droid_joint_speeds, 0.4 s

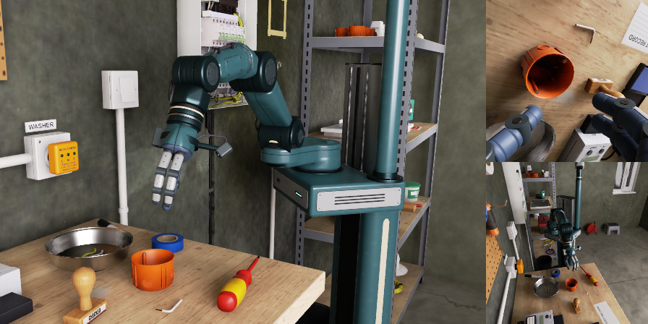R joints -24 -24 40 59 2 53 -26, 526 446 135, 29 36 -88, 22 88 43, 39, tips 0 -27 122, 10 26 123, -10 26 123. Torso joints 662. Camera 604 1202 352, -26 -94 -20, -96 26 1

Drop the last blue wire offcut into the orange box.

[0.00, -0.05, -0.17, 0.09, -0.03, 0.08, 0.05, 0.63, 0.000, 0.000, 0.000, 0.000, 0.000, 0.000, 0.000, 0.000, 0.000, 0.000]
